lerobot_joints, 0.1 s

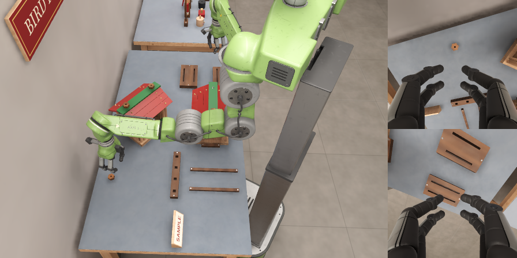R joints 30 10 29 76 114 155 117, 477 -426 200, -1 0 -100, 84 -55 0, 32, tips 18 -24 146, 18 24 146, -18 24 147, -18 -24 146. L joints 30 -7 70 34 40 -119 115, 478 421 165, 0 0 -100, 24 -97 0, 34, tips 18 25 146, 18 -25 147, -18 -25 147, -18 25 147. Torso joints 842. Base. Camera -149 843 1254, 32 -54 -78, -85 -52 1
{"right_j1.pos": 30.0, "right_j2.pos": 10.2, "right_j3.pos": 28.9, "right_j4.pos": 76.3, "right_j5.pos": 113.9, "right_j6.pos": 154.8, "right_j7.pos": 117.3, "right_grip.pos": 26, "right_thumb_x.pos": 18.2, "right_thumb_y.pos": -24.1, "right_thumb_z.pos": 146.4, "right_index_x.pos": 18.4, "right_index_y.pos": 24.0, "right_index_z.pos": 146.2, "right_middle_x.pos": -18.4, "right_middle_y.pos": 23.7, "right_middle_z.pos": 146.5, "right_ring_x.pos": -18.4, "right_ring_y.pos": -23.9, "right_ring_z.pos": 146.3, "left_j1.pos": 29.6, "left_j2.pos": -7.3, "left_j3.pos": 70.4, "left_j4.pos": 33.8, "left_j5.pos": 40.5, "left_j6.pos": -119.2, "left_j7.pos": 114.6, "left_grip.pos": 27, "left_thumb_x.pos": 18.4, "left_thumb_y.pos": 25.0, "left_thumb_z.pos": 146.2, "left_index_x.pos": 18.4, "left_index_y.pos": -24.9, "left_index_z.pos": 146.5, "left_middle_x.pos": -18.4, "left_middle_y.pos": -24.6, "left_middle_z.pos": 146.6, "left_ring_x.pos": -18.4, "left_ring_y.pos": 24.9, "left_ring_z.pos": 146.7, "t1.pos": 842.0, "forward.pos": 0.0, "left.pos": 0.0, "turn_left.pos": 0.0}

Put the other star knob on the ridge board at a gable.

{"right_j1.pos": 30.0, "right_j2.pos": 10.2, "right_j3.pos": 28.9, "right_j4.pos": 76.3, "right_j5.pos": 113.9, "right_j6.pos": 154.8, "right_j7.pos": 117.4, "right_grip.pos": 26, "right_thumb_x.pos": 18.3, "right_thumb_y.pos": -24.1, "right_thumb_z.pos": 146.5, "right_index_x.pos": 18.4, "right_index_y.pos": 23.9, "right_index_z.pos": 146.2, "right_middle_x.pos": -18.4, "right_middle_y.pos": 23.8, "right_middle_z.pos": 146.5, "right_ring_x.pos": -18.4, "right_ring_y.pos": -23.5, "right_ring_z.pos": 146.0, "left_j1.pos": 29.6, "left_j2.pos": -6.9, "left_j3.pos": 69.8, "left_j4.pos": 33.7, "left_j5.pos": 40.3, "left_j6.pos": -118.8, "left_j7.pos": 114.2, "left_grip.pos": 27, "left_thumb_x.pos": 18.4, "left_thumb_y.pos": 25.0, "left_thumb_z.pos": 146.3, "left_index_x.pos": 18.4, "left_index_y.pos": -24.6, "left_index_z.pos": 146.6, "left_middle_x.pos": -18.4, "left_middle_y.pos": -24.9, "left_middle_z.pos": 146.7, "left_ring_x.pos": -18.4, "left_ring_y.pos": 25.3, "left_ring_z.pos": 146.8, "t1.pos": 842.0, "forward.pos": -0.2, "left.pos": 0.0, "turn_left.pos": 0.0}
